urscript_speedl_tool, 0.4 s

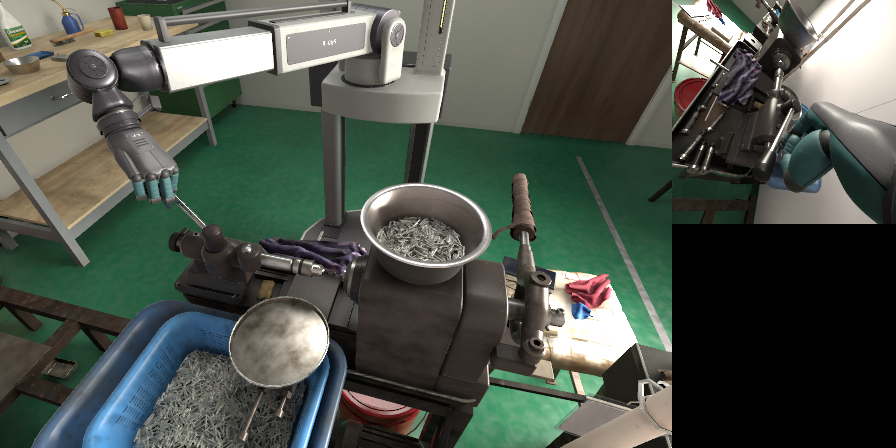R -317 392 510, -9 99 -13, 82 0 -57, 0, tips 21 45 80, 18 50 119, 6 37 87, -9 31 78, -20 32 71. Camera 641, -1 66 75, 100 1 0

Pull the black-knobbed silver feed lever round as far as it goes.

speedl(in_tool([0.013, 0.001, -0.002, 0.01, 0.01, -0.05]), a=5)
rq_move(255)
set_thumb([0.000, 0.000, 0.000])
set_index([-0.003, -0.002, -0.001])
set_middle([0.000, 0.000, 0.000])
set_ring([0.000, 0.000, 0.000])
set_little([0.000, 0.000, 0.000])
